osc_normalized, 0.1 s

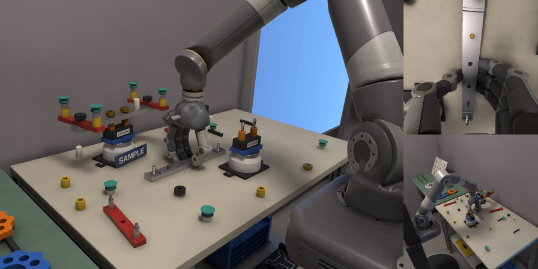R 568 3 23, 2 0 -100, 100 1 2, 26, tips 0 -28 175, 30 22 177, 0 22 177, -30 22 177. Base. Camera -74 634 428, 64 -68 -34, -71 -70 6

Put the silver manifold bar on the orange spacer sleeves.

[0.000, 0.000, 0.050, 0.000, 0.000, 0.000, 0.85, 0.000, 0.000, 0.000, 0.000, 0.000, 0.000, 0.000, 0.000, 0.000, 0.000, 0.000, 0.000, 0.000, 0.000, 0.000]
